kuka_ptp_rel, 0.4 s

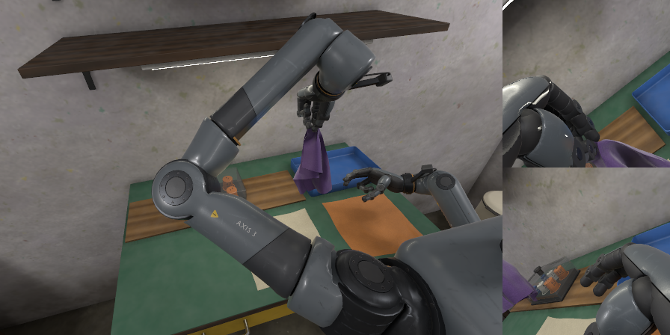R joints -6 13 -2 133 70 -67 38, 468 -67 148, -14 95 -27, 99 15 2, 70, tips 16 4 124, 27 90 125, 6 90 125, -13 40 67. L joints 87 68 -37 111 -101 103 -123, 473 102 395, 8 0 -100, -100 1 -8, 0, tips 16 -44 121, 24 -56 125, 6 -53 123, -14 -43 57. Torso joints 587. Base. Camera -55 386 715, 78 -18 -61, -25 -97 -4

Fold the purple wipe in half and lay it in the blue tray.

R: PTP_REL {A1 -5.95, A2 -0.64, A3 -3.43, A4 2.24, A5 1.81, A6 11.20, A7 0.92}
L: PTP_REL {A1 6.32, A2 0.56, A3 -3.18, A4 -4.36, A5 2.92, A6 0.47, A7 -1.77}
